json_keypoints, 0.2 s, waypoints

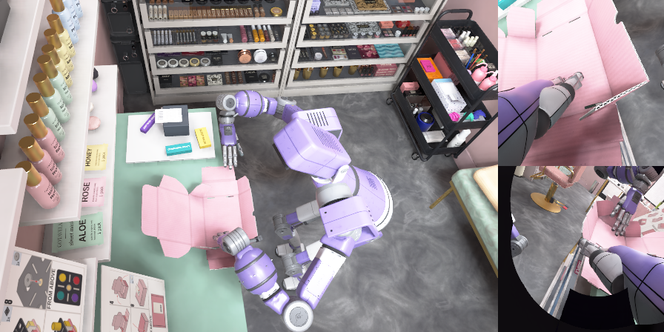R 369 -318 839, 1 10 -100, 7 99 10, 28, tips 55 104 75, 26 140 101, 4 153 102, -17 145 97. L 434 154 851, -9 36 -93, -26 89 37, 30, tips 55 -104 74, 27 -143 97, 5 -154 102, -17 -145 98. Base. Camera 566 588 2180, -17 -51 -84, -98 18 8
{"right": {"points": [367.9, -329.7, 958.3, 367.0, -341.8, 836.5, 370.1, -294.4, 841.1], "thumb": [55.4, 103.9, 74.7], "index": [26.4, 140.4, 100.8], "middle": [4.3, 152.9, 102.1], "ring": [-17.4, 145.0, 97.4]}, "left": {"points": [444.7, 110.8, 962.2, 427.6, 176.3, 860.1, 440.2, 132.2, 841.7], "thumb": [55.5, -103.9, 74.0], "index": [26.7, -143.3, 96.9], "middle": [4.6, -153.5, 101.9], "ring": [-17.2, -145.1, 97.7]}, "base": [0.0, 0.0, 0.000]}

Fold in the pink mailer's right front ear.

{"right": {"points": [368.1, -329.7, 958.2, 367.1, -342.0, 836.4, 370.2, -294.1, 841.1], "thumb": [55.3, 104.0, 74.6], "index": [26.7, 143.9, 96.4], "middle": [4.2, 152.9, 102.1], "ring": [-17.5, 145.0, 97.5]}, "left": {"points": [445.9, 109.8, 954.4, 428.0, 173.3, 852.7, 436.5, 143.5, 838.4], "thumb": [55.7, -103.8, 74.0], "index": [27.0, -143.3, 97.6], "middle": [4.4, -141.0, 114.2], "ring": [-17.0, -144.7, 97.0]}, "base": [0.0, -0.2, 0.000]}
